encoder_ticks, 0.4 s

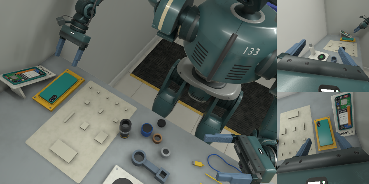R joints 50 130 -86 126 -70 12 -17, 289 -523 138, 67 -1 -74, -1 -100 1, 80. L joints 9 12 8 137 -103 74 -49, 402 103 277, 49 -87 -7, -83 -44 -36, 110. Torso joints 378. Base. Camera 681 -13 773, -54 -24 -81, -53 84 11
2614,3526,1072,3479,1249,2180,1852,80,2149,2187,2137,3602,871,2893,1485,110,378,0,0,2048

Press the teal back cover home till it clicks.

2623,3533,1072,3481,1256,2188,1845,80,2148,2187,2137,3602,870,2893,1485,110,378,0,0,2048
